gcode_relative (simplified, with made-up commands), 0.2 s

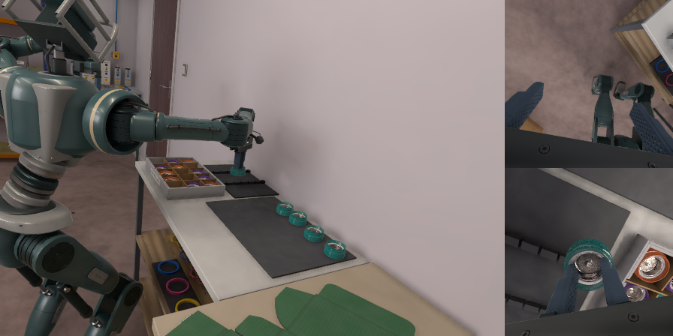R 542 -355 105, 0 0 -100, -100 -1 0, 28. L 358 302 301, 0 0 -100, 0 -100 0, 110. Base. Camera -597 -900 499, 88 37 -30, 43 -89 15

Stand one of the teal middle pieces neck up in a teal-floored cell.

T1 G91 G1 X3.4 Y45.7 Z-0.1 A0.0 B0.0 C0.0 S33.9
